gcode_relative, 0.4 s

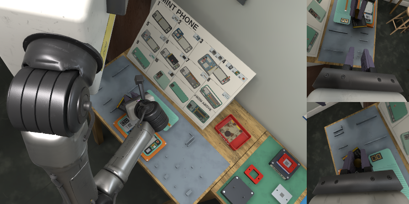R 150 18 70, -47 55 -69, 78 63 -3, 18. L 15 103 108, 60 -48 -64, -63 -78 0, 22. Base. Camera 176 -403 1054, 5 40 -92, 98 13 11

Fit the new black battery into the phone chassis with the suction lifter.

T1 G91 G1 X49.9 Y-70.2 Z-1.2 A-0.1 B0.1 C-13.0 S0.0
T2 G91 G1 X60.4 Y-21.8 Z-9.8
